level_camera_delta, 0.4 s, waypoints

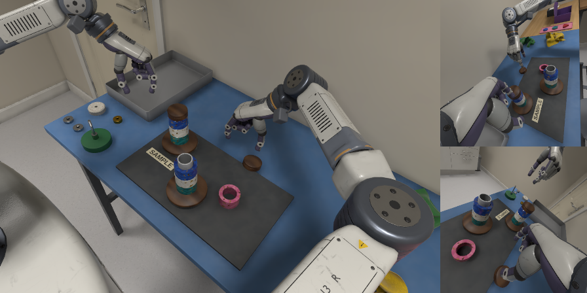R 91 538 509, -5 99 -10, -90 0 44, 48, tips 15 4 125, 15 90 125, 6 44 74, -10 40 66, -21 39 60. L -184 442 588, 3 97 -24, -99 0 -11, 30, tips 15 -16 124, 15 -78 125, 6 -44 74, -10 -40 66, -21 -39 59. Camera 675, 4 74 67, 100 -5 0

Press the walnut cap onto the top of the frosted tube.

R551561530492525505499t500500500i500501500m500500499r500500499l500500500 L500501500500500500501t500500500i500499500m500500500r500500500l500500500
